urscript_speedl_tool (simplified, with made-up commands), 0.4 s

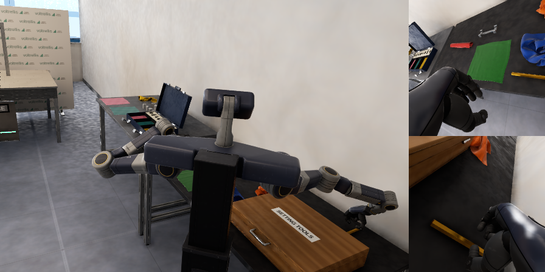R 798 914 1338, 0 100 0, -51 0 86, 16, tips 17 25 106, 17 67 108, 6 44 74, -10 40 66, -21 39 60. L -84 702 1489, 0 100 0, -35 0 -94, 25, tips 15 -27 124, 21 -66 125, 4 -67 125, -13 -67 121, -28 -69 109. Base. Camera 1799, 3 35 94, 100 -8 0

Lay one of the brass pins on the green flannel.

right: speedl(in_tool([-0.001, 0.000, 0.005, 0.00, 0.00, 0.00]), a=5)
right: rq_move(228)
right: set_thumb([0.000, 0.005, -0.001])
right: set_index([0.001, -0.003, -0.001])
right: set_middle([0.000, 0.000, -0.003])
right: set_ring([0.000, 0.001, -0.002])
right: set_little([-0.001, 0.003, -0.003])
left: speedl(in_tool([0.000, 0.000, 0.000, 0.00, 0.00, 0.00]), a=5)
left: rq_move(189)
left: set_thumb([0.000, 0.000, 0.000])
left: set_index([0.000, 0.000, 0.000])
left: set_middle([0.000, 0.000, 0.000])
left: set_ring([0.000, 0.000, 0.000])
left: set_little([0.000, 0.000, 0.000])
set_base([0.000, 0.000, 0.000])
